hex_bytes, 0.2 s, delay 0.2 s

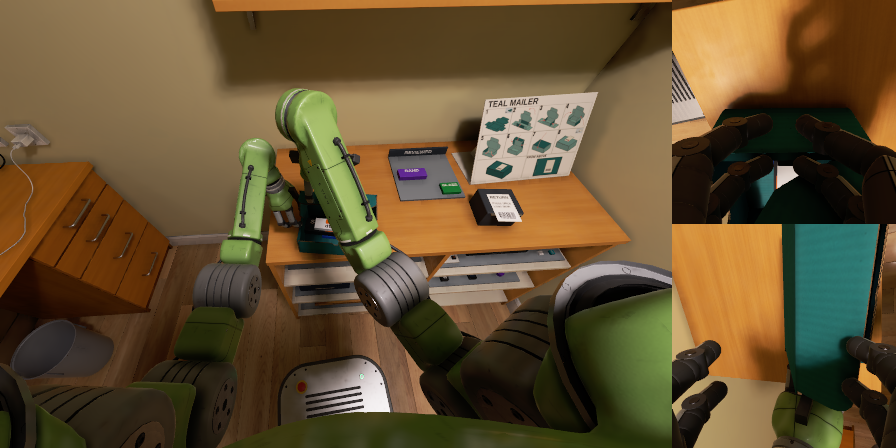R -38 453 449, 3 92 39, -7 39 -92, 96, tips 18 -56 147, 18 56 147, -18 55 147, -18 -56 147. L -128 632 457, 23 97 -1, 11 -1 99, 16, tips 19 16 146, 18 -16 147, -18 -16 146, -18 16 146. Base. Camera 1479, 0 82 57, 100 0 0

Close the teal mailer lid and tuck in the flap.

7FA89F89F7257FE8023D0800800800800800800800800800800800800800800800800800800DE28008008008008008008007F37F9800800800800800800
